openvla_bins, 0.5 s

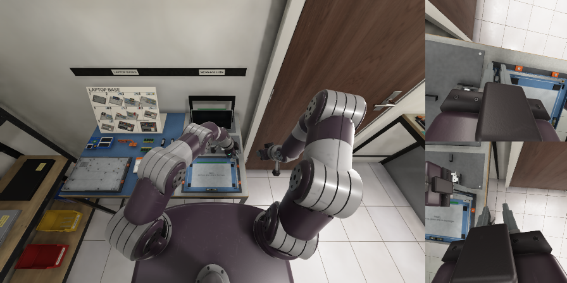R 257 59 818, -12 7 99, 97 -21 13, 30. L 138 82 938, 44 51 74, 0 82 -57, 15. Base. Head 0 55. Camera 850, 0 -57 -82

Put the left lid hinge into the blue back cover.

128 128 128 128 128 128 81 124 122 121 128 128 128 41 128 128 128 128 128
